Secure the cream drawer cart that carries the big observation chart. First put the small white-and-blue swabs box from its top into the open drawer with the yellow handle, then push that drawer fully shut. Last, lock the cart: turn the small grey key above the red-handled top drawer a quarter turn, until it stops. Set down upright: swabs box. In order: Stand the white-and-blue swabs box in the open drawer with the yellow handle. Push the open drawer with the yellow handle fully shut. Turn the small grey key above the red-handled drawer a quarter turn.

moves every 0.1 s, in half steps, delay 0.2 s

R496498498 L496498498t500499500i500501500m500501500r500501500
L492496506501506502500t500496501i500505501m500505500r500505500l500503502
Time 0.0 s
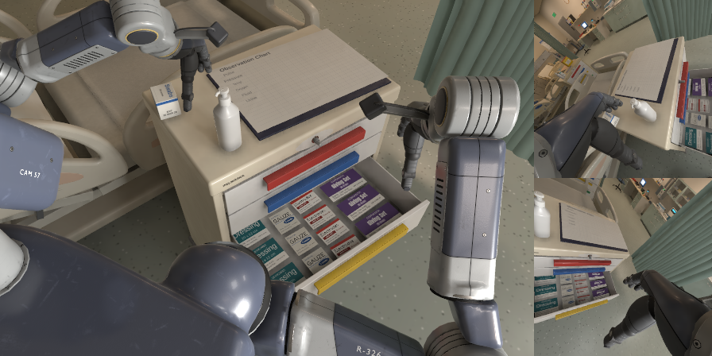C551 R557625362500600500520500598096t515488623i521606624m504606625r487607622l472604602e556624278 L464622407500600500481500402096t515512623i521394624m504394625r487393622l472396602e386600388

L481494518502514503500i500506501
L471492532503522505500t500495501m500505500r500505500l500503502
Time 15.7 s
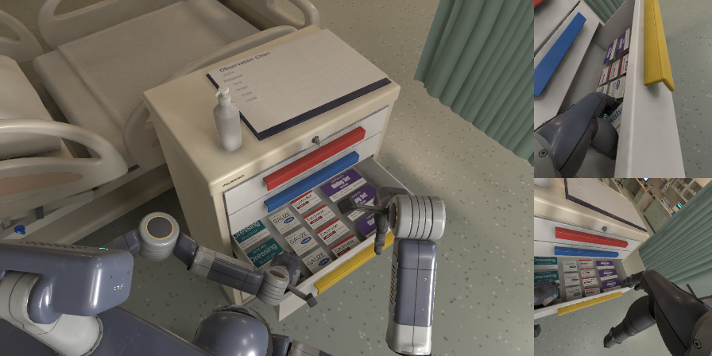C551 R557679362500600500520500598096t515488623i521606624m504606625r487607622l472604602e556678278 L510780377489599509457503410086t514503625i520400626m504404625r488403622l472405607e432702369

hold
Li500503500
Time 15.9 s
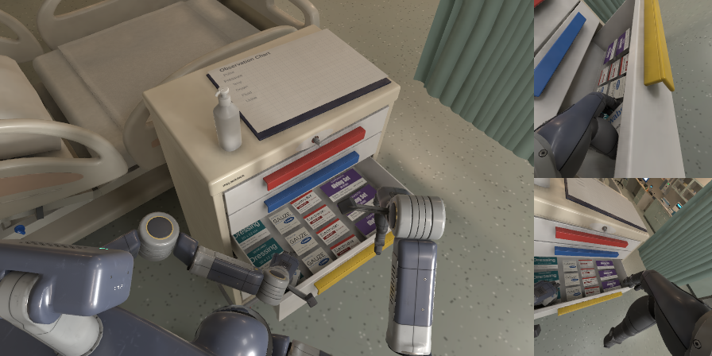C551 R557679362500600500520500598096t515488623i521606624m504606625r487607622l472604602e556678278 L510779377489599509457503410086t514503625i521400626m504404625r488403622l472404607e432702369

hold
Li500501500
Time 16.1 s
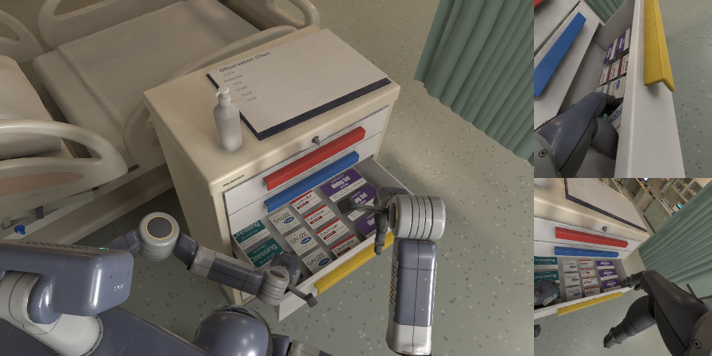C551 R557679362500600500520500598096t515488623i521606624m504606625r487607622l472604602e556678278 L510779377489599509457503410085t514503625i521403626m504404625r488403622l472403606e432702369

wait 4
L500498500
hold
hold
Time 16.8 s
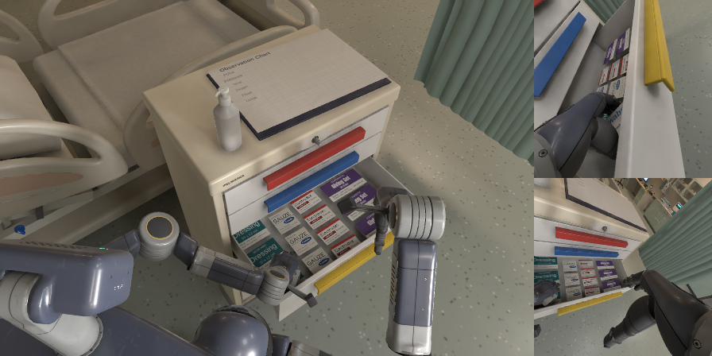C551 R557679362500600500520500598096t515488623i521606624m504606625r487607622l472604602e556678278 L510779377489599509457503410084t514503625i521404625m504404625r488403622l472403606e432702369

hold
R504516499503502508500t500508501i500492501m500492500r500492500l500494503 L499476498
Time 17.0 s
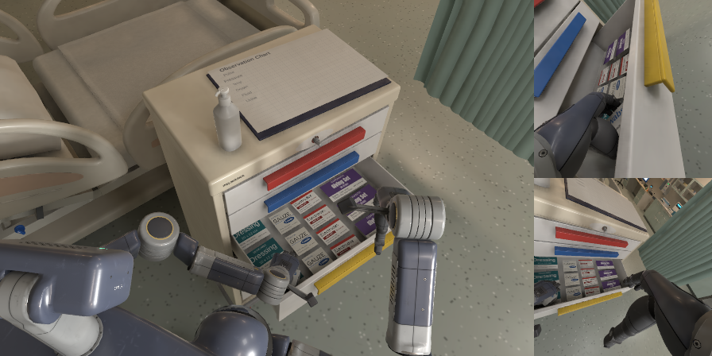C551 R557679362500600500520500598096t515488623i521606624m504606625r487607622l472604602e556678278 L510779377489599508457503410084t514503625i521404625m504404625r488403622l472403606e432702369

R510536500504506517500t500512501i500488501m500488500r500488500l500491505 L501454497
R518554502505508525500t500512501i500487501m500488500r500488500 L502442496
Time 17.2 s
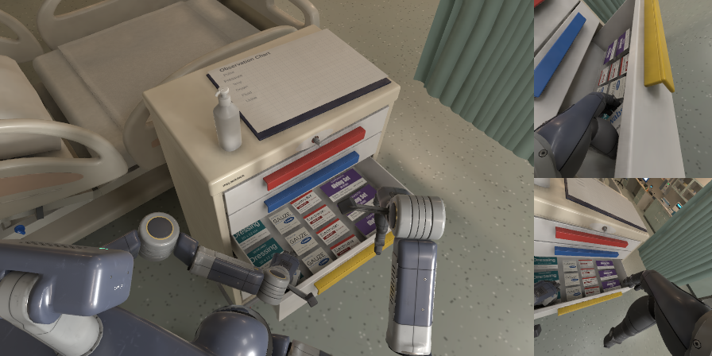C551 R557682362495600501521500598094t515492624i521601625m504602625r488602622l472601604e556680278 L510776377489599509457503410084t514503625i521404625m504404625r488403622l472403606e432701369

R524566503507510532500t500512500i500489500m500488500r500488500l501494503 L502438496498498497500e499466513
R526572502506512534500t500512500i500489500m500488500r500488500l501492503 L498438504495496489500
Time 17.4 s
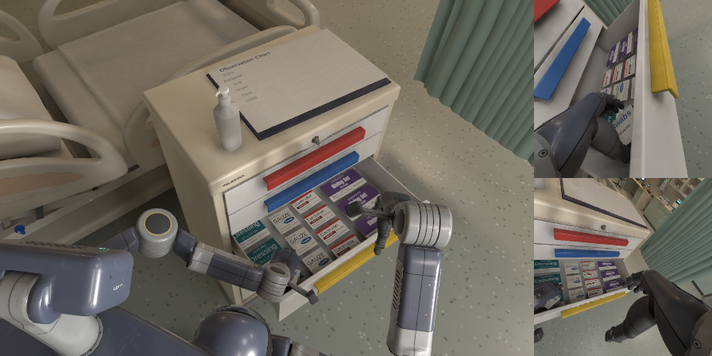C551 R559686362488599503523500597081t515499624i521594625m504596625r488596622l472597606e555686277 L510771377489599509456503410084t514503625i521404625m504404625r488403622l472403606e431698370

R524572503506512534500t500513500i500489500m500488500r500488500l501490502e486566493 L491444511492496481500
R523578506509510535500t500512500i500489500m500488500r500488500l500490501e481568493 L487452516488494475500
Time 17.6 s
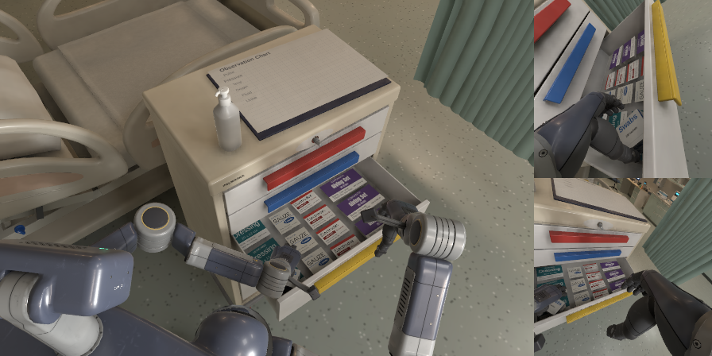C551 R561695363475597506527501596068t515505624i521587626m504589625r488589622l472593608e554694276 L511764377493600507458503409084t514503625i521404625m504404625r488403622l472403606e430694373

R525584505511506534500t500511500i500488500m500488500r500488500l500488500e476576500 L485456517485492471500
R525594505515500529500t500510500i500488500m500488500r500488500l500488500e469582504 L485456517485494471500
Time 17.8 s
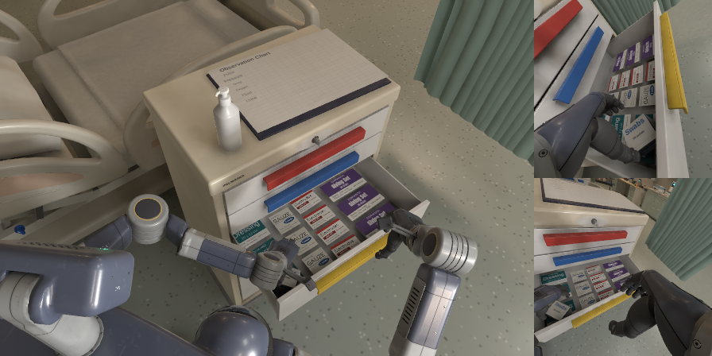C551 R564703364462592510531502595053t515513624i521581626m504581625r488581622l473585609e552701276 L510759379503600502460503408084t514503625i521404625m504404625r488403622l472403606e424693378

R522604507521496524500t500509500i500488500m500488500r500488500l500487500e464582507 L483454514486494473500
R517606508526490516500t500509500i500494500m500495500r500495500l500493500e462578511 L475448505486496473500
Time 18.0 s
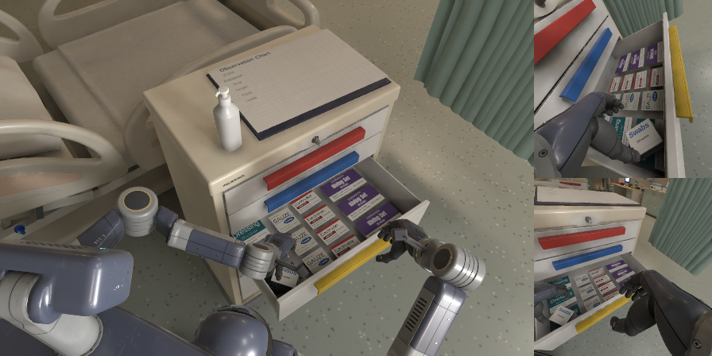C551 R566714365451586515531501595039t515519624i521573626m504574625r488574622l473578609e549710276 L509754381514599497463502407084t514503625i521404625m504404625r488403622l472403606e417692383

R516606509528486510500t500503500i500496500m500495500r500496500l500495500e464568522 L469442494485498474500
R512604511528486510500t500503500l500497500e469556529 L471450489488500482500
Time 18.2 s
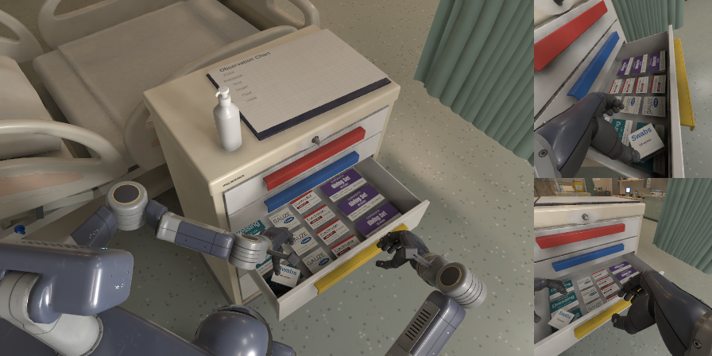C551 R569729366443579523527491596027t515526625i521567626m504568625r488568622l473571609e544719277 L506747381527596491465501406084t514503625i521404625m504403625r488403622l472403606e410692386

R512602511528490513500t500502499i500497499e474546532 L478464489492502488500
R511598512525498515500t501508498i500495499m500497499e479536533 L487480492496500493500
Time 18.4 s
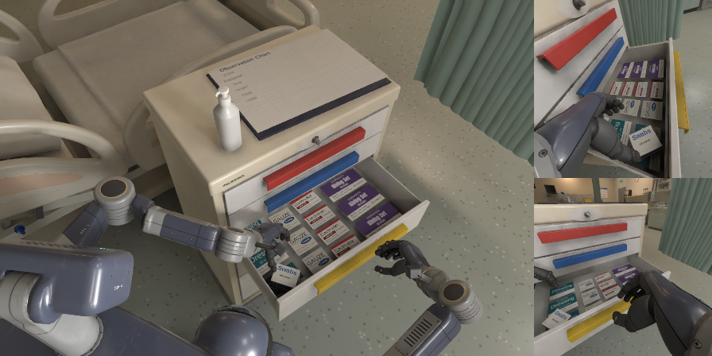C551 R570737368440575527523484596025t515526625i521566626m504566626r488567622l473569609e541726280 L504743380531594488465499406084t514503625i521404625m504403625r488403622l472403606e404692389

R509590513520504515500t500502500i500500499m500500499e484526533
R509584513515508519500i500502501m500501500e489520534
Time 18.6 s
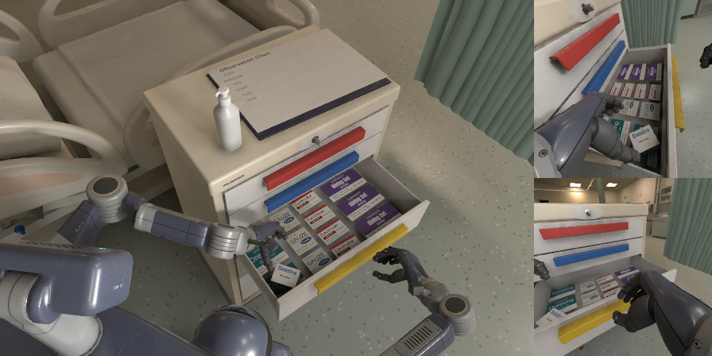C551 R571748369435568533523476594021t515529624i521564625m504565625r488566622l473568609e538730284 L503740379534593486465499406084t514503625i521404625m504403625r488403622l472403606e402691390

R508580512512512521500i500503501e493516536 L499500498
R504566509508512519500
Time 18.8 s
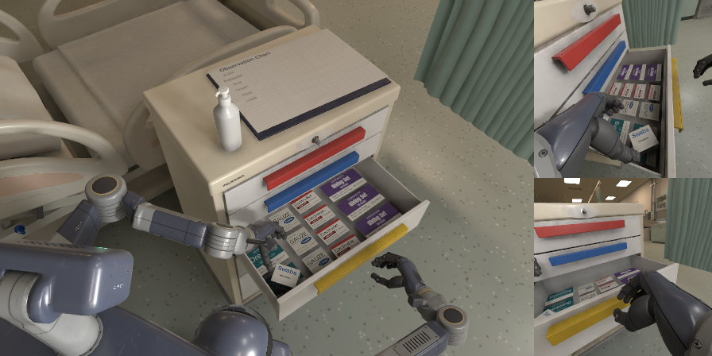C551 R572758371431561539528472592020t515530624i521564625m504565625r488566622l473568609e537732288 L503740379534593486465498406084t514503625i521404625m504403625r488403622l472403606e402691390

R502548506507508514500
R499524503504504507500
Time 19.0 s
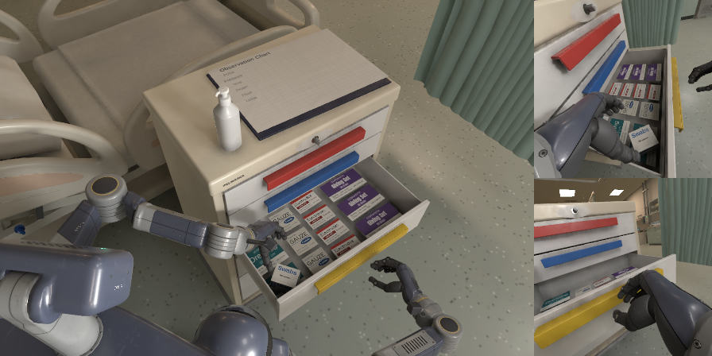C551 R573766373428554544534471590022t515529624i521566626m504566625r488566622l473568609e536734291 L503740379534593486465498406084t514503625i521404625m504403625r488403622l472403606e402691390

R498506501
hold
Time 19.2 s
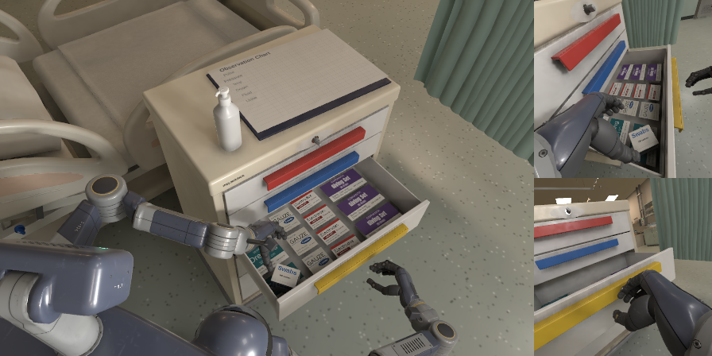C551 R573769373427550547536471588022t515529624i521566626m504566625r488566622l473568609e536734294 L503740379534593486465498406084t514503625i521404625m504403625r488403622l472403606e402691390

hold
hold
hold
